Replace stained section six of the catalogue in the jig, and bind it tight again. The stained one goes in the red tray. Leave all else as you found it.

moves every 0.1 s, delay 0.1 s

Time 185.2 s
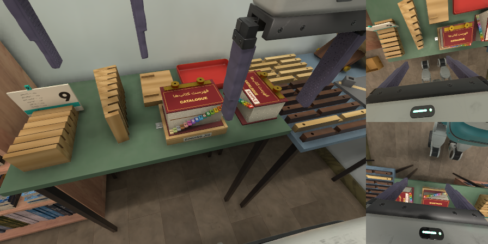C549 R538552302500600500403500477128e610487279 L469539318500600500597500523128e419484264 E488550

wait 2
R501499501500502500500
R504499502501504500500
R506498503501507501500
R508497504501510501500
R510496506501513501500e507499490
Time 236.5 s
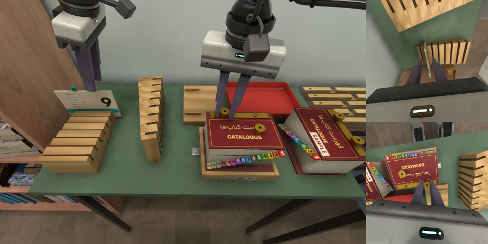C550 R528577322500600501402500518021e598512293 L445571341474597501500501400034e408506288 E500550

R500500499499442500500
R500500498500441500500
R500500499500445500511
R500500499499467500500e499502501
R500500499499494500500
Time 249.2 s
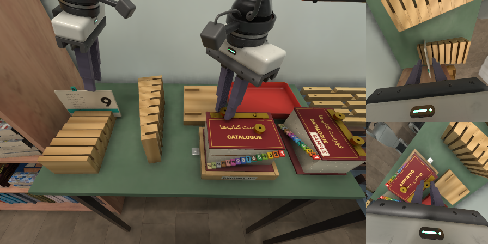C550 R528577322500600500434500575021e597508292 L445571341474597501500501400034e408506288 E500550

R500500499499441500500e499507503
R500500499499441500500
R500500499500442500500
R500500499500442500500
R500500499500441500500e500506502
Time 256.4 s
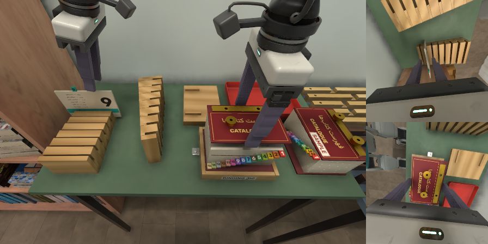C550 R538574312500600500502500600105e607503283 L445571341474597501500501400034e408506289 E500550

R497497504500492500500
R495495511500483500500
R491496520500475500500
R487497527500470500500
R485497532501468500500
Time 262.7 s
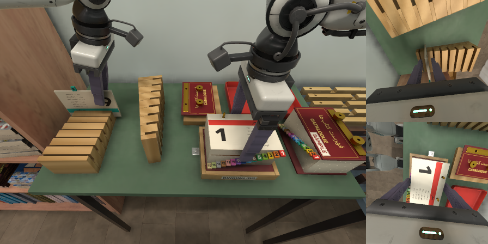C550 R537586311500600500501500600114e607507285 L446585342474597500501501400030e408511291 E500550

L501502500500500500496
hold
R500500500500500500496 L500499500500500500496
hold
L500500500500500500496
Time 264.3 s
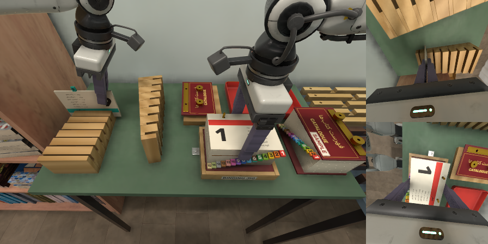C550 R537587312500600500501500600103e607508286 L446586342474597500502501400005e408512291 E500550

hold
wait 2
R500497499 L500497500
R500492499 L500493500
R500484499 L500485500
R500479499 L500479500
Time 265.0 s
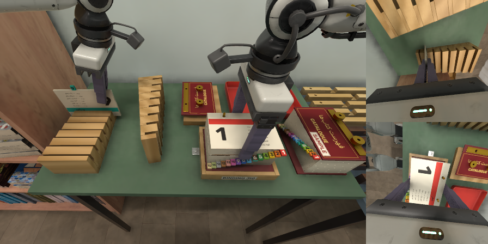C550 R537585312500600500501500600103e607507285 L446585342474597500502501400005e409512291 E500550

R500476500 L500474500
R500477500e499488495 L500471500e503486495
R500482500 L500473499e503486496
R500489500 L500478499e503490497
L500485500
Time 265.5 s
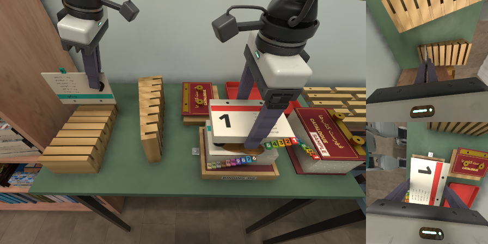C549 R537574311500600500501500600103e606503283 L446571342474597500502501400005e410506289 E500550

L500491501
L500496500
hold
hold
hold
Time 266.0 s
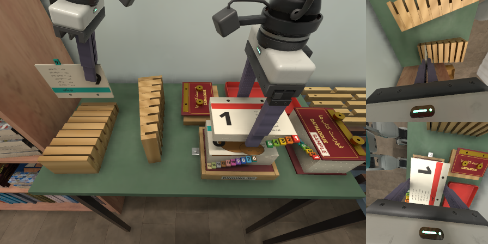C549 R537573311500600500501500600103e606502283 L446567342474597500502501400005e410504289 E500550

hold
R499502501
R499504501
R500505501
R500505500
R500505500
R500505500
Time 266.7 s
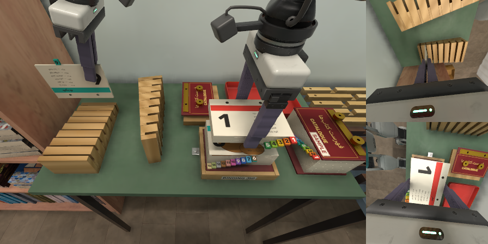C549 R537575312500600500501500600103e606503283 L446567342474597500502501400005e410504289 E500550

R500505500
R500505500
R500506500
R500506500
R500505500
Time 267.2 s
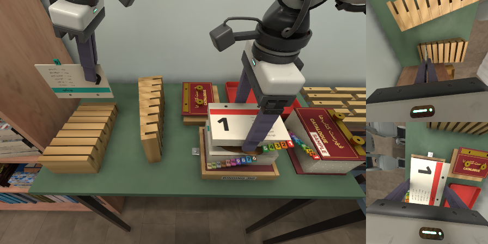C549 R537579312500600500501500600103e606505284 L446567342474597500502501400005e410504289 E500550

R500505500
R500505500
R500505500
R500506500
R500506499
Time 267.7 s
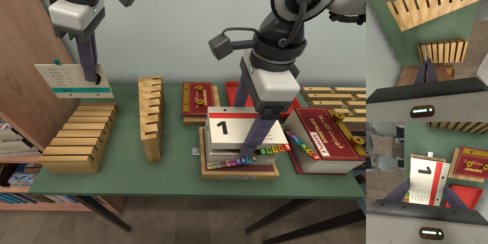C549 R537581312500600500501500600103e606506285 L446567342474597500502501400005e410504289 E500550

R500505499
R500505500 L500499500
R500505500
R500505500
R500505500500501500510
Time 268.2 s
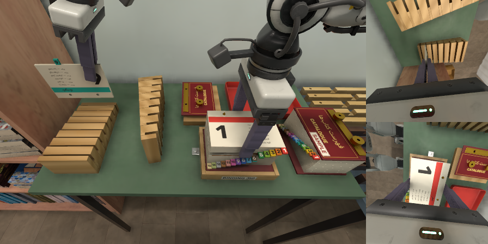C549 R537584312500600500501500600103e607507285 L446566342474597500502501400005e410504288 E500550

R500504500500501500507
hold
hold
hold
hold
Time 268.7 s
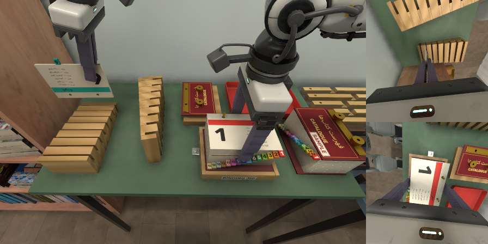C549 R537586312500600500502500600110e606508286 L446566342474597500502501400005e410504288 E500550

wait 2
R501501501500499500500
R501503501
R501503500500499500500
R501502500
R500501500
R500501500
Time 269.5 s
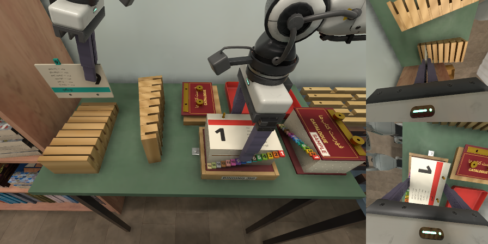C549 R537587312500600500500500600110e607508286 L446566342474597500502501400005e410504288 E500550

R500500500500500500495
R500500500
hold
hold
R500500500500500500495
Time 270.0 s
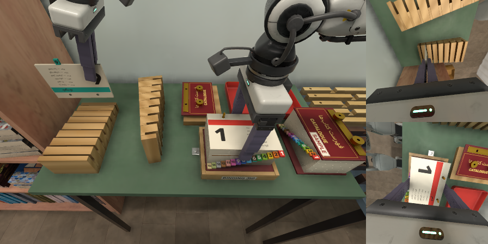C549 R537587312500600500500500600105e607508286 L446566342474597500502501400005e410504288 E500550

hold
R500500500500500500495
hold
hold
R500499500
R500497500
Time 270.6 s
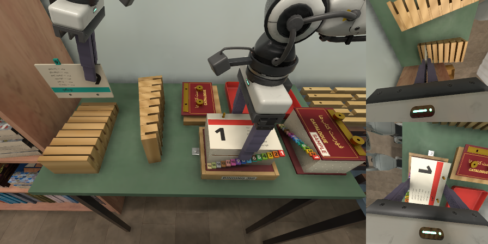C549 R537587312500600500500500600103e607508286 L446566342474597500502501400005e410504288 E500550

R500495500
R500494500
R500495500
R500496500
hold
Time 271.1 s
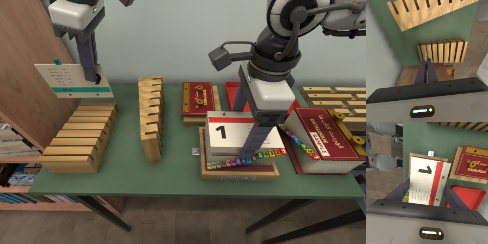C549 R537585312500600500500500600103e607508285 L446566342474597500502501400005e410504288 E500550

hold
hold
R500495500
R500488500
R500477500e499488494 L500500500
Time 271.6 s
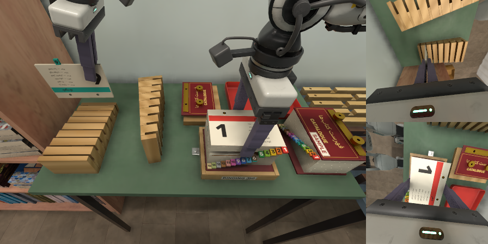C550 R537583312500600500500500600103e607507285 L446566342474597500502501400005e410504288 E500550

R500468500500501500500e499484492
R500463500500509500500
R504463500500517500500
R518474502500525500500
R533487503500530500500
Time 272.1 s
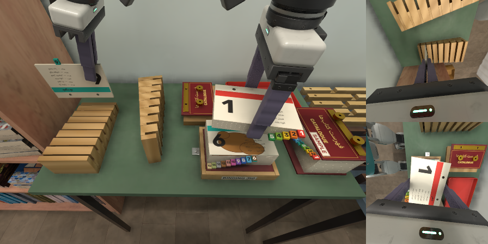C549 R539565312500600500518500598103e607500281 L446566342474597500502501400005e410504289 E500550

R541495504500532500500
R541497504500533499500e523502477
R541499503499533499500e521503478
R541501503500532499500e520507479
R541504504500532500500e519510480
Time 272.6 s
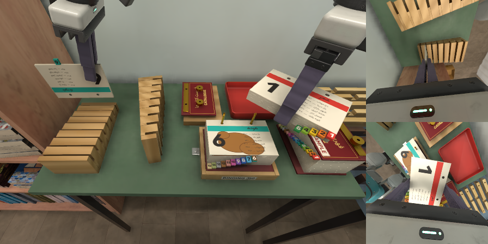C549 R561563314500600500573500568103e619501269 L446566342474597500502501400005e410504289 E500550

R539508503500533500500
R536515503500533499500
R532523503500531499500
R524530502500526499500
R515534501500520499500
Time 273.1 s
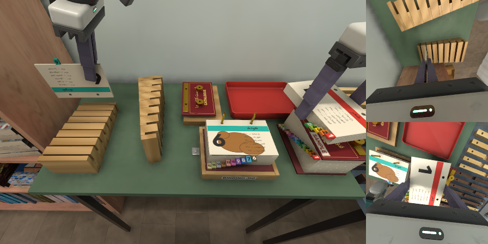C549 R581571316500600500599501514103e629508260 L446566342474597500502501400005e410504288 E500550

R507532500500511500500e504509498
R502526500
R500516500
R500508500500500500500
R500503500
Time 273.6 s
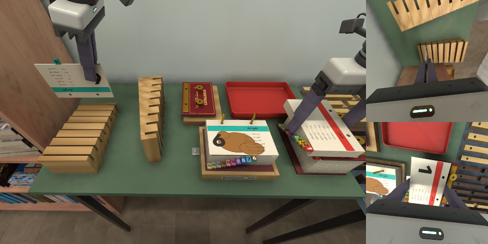C550 R584585316500600500600500499103e632514258 L446566342474597500502501400005e410504288 E500550

R500501500500500500510
R500500500500500500505
hold
hold
hold
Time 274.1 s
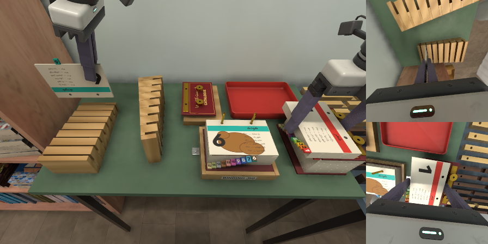C549 R584586316500600500600500499110e632514258 L446566342474597500502501400005e410504289 E500550

hold
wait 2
R500494500
R500487500500500500503
R499479500
R497474500500498500500
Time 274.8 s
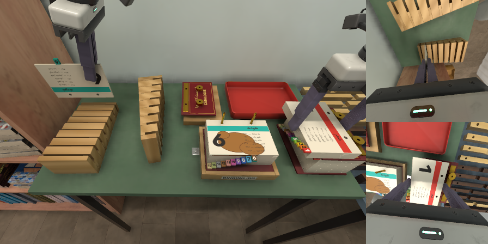C549 R584580316500600500600500499111e631513258 L446566342474597500502501400005e410504289 E500550

R487479499500490500500
R476487498500480500500
R470493497500470500500e488488514
R469497498500464500500e487488515
R468499498500462500500
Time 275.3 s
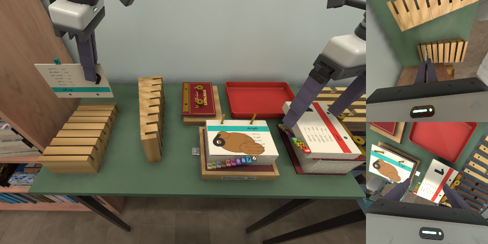C549 R573573315500600500594500535111e628508262 L446566342474597500502501400005e410504289 E500550

R468500497500461500500
R469499497500461501500
R469500497500461501500
R469501497500461501500e483495517
R469501498500462500500e481494517
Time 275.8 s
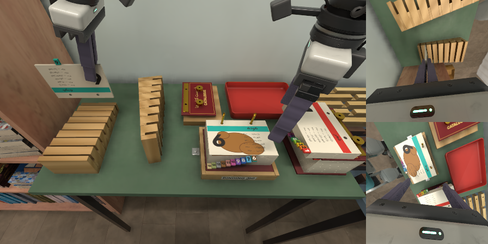C549 R556573313500600500545500590111e620505272 L446566342474597500502501400005e410504289 E500550

R469501498500468500500e480496518
R469503498500476501500e481498517
R473508498500487501500
R478513498
R487514499
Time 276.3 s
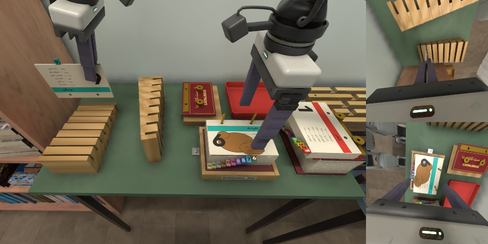C549 R539576312500600500501500600111e609503281 L446566342474597500502501400005e410504289 E500550

R496513499500500500500
R500508500
hold
hold
hold
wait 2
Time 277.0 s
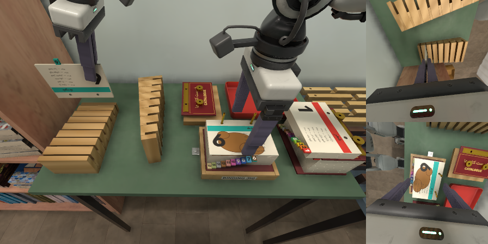C549 R537580312500600500501500600111e606504284 L446566342474597500502501400005e410504289 E500550

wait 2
R501503501
R501507501
R501512500
R500515499
R500513499
R500508500
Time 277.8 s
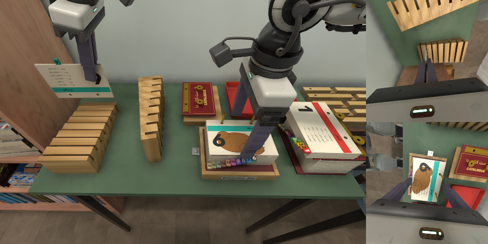C549 R538585312500600500501500600111e607507285 L446566342474597500502501400005e410504289 E500550

hold
hold
hold
R500501500500500500491
hold
hold
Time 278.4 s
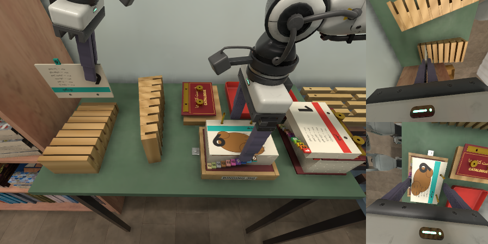C549 R538587312500600500501500600111e607508285 L446566342474597500502501400005e410504289 E500550

hold
hold
hold
hold
R499499499
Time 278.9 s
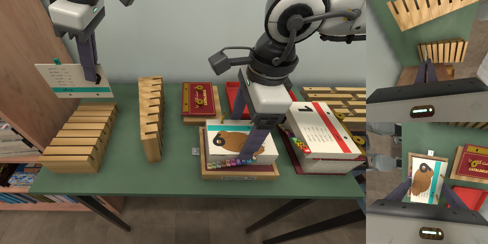C549 R538587312500600500501500600103e607508285 L446566342474597500502501400005e410504289 E500550

R499497499
R500495500
R500494500
R500492500
R500490500
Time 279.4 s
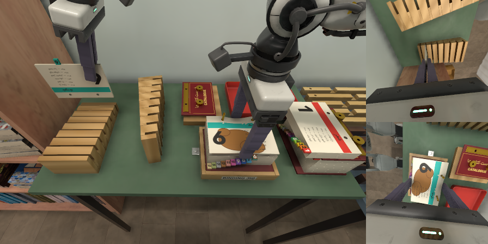C549 R537584312500600500501500600102e607507285 L446566342474597500502501400005e410504289 E500550

R500490500
R500490500e500492496
R500489500
R500489500
R500490500
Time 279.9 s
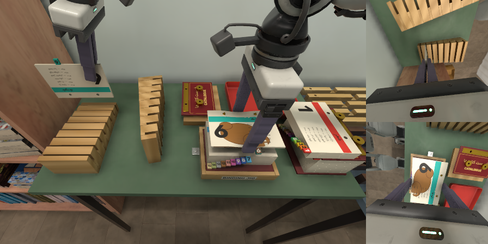C549 R537579312500600500501500600102e606504284 L446566342474597500502501400005e410504289 E500550

R500490500
R500490500
R500491500
R500494500
R500496500
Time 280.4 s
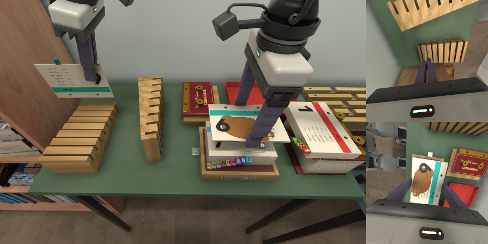C549 R537574312500600500501500600102e606502283 L446566342474597500502501400005e410504289 E500550

hold
hold
hold
R501500502
R503500505
R507500509
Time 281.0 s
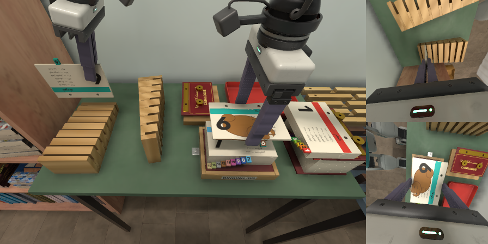C549 R538573312500600500501500600102e606502283 L446566342474597500502501400005e410504289 E500550

R509500514
R512500518
R515500522
R517500525
R517500526
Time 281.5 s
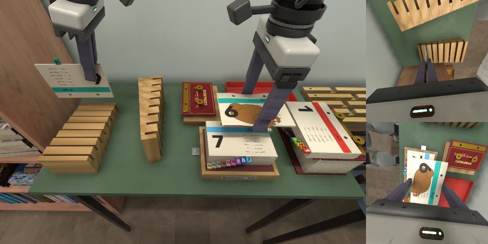C549 R544573322500600500501500600102e608504283 L446566342474597500502501400005e410504289 E500550

R517500526
R517500526e499502502
R517500526e497501503
R517499527
R517500526
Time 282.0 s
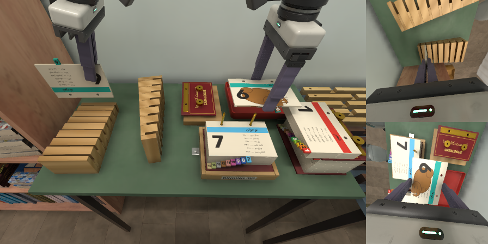C549 R554573337500600499501501600102e608507284 L446566342474597500502501400005e410504289 E500550

R517500526
R517500526
R517501526501501500500
R516504526
R516509524
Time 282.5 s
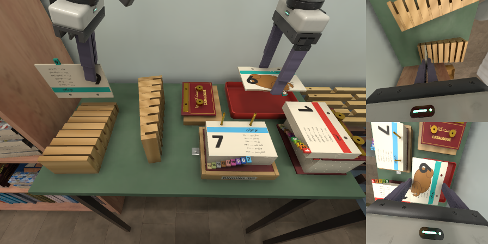C549 R563573351500600500502500600102e604509288 L446566342474597500502501400005e410504289 E500550

R513514520
R511518516
R507520511
R504522508
R503524505
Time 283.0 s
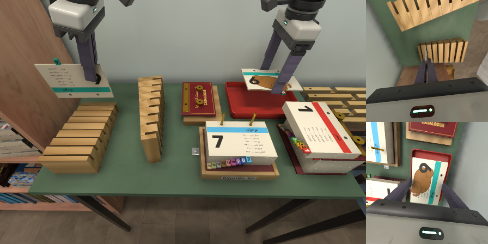C549 R569584361500600500502500600102e601516293 L446566342474597500502501400005e410504289 E500550

R502524503
R501524501
R500524500e500506502
R500524500
R500522500
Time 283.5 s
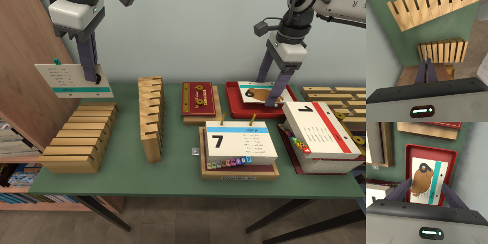C549 R570596362500600500502500600102e601520294 L446566342474597500502501400005e410504289 E500550

R500519499
R500514500
R500509500
R500505501
R500503500500500500497
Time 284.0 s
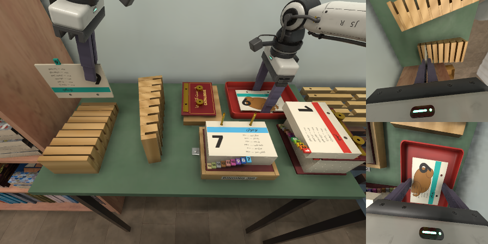C549 R570604362500600500502500600102e601524294 L446566342474597500502501400005e410504289 E500550

R500501500500500500510
R500501500500500500508
hold
R500500500
hold
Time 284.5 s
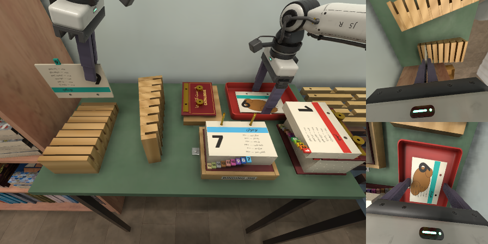C549 R570605362500600500502500600112e601525294 L446566342474597500502501400005e410504289 E500550

hold
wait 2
L503498497499499498500
L508496494499497497500
L514492488498494494500
L522487482496492492500
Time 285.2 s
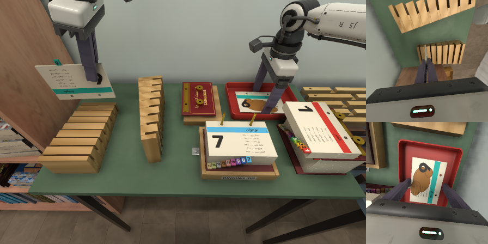C549 R570605361500600500502500600110e601525294 L448565340477597498505499400005e410504288 E500550

L529483476495489489500
L535481472494487486500e497494495
L538482471494485485500e495495495
L541484472493484484500e494498496
L543487474493484483500e493501497
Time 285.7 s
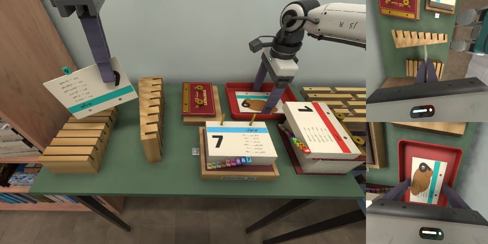C549 R570605362500600500502500600110e601525294 L467556326503599487527486405005e409502286 E500550

R499500500 L544489476493484483500e492504497
R499495500 L543492479493484484500e492506498
R500487500 L543493482493484483500e491508498
R500476500 L542494485493484483500e490509498
R500466500 L541494488493484483500e489510498
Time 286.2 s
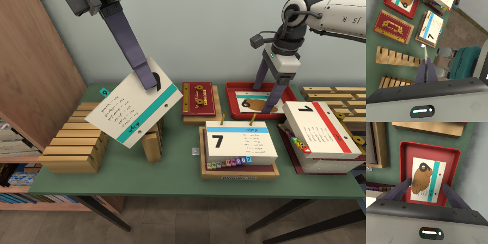C549 R570601361500600500502500600110e601523294 L490550314538590481547463420005e405503285 E500550

R500456500 L539495491493485483500e490510499
R500451500 L537496494493484483500e490511498
R500448500 L535498497493484483500e490512498
R500448500 L533500500494484483500
R500448500 L530502503494484483500
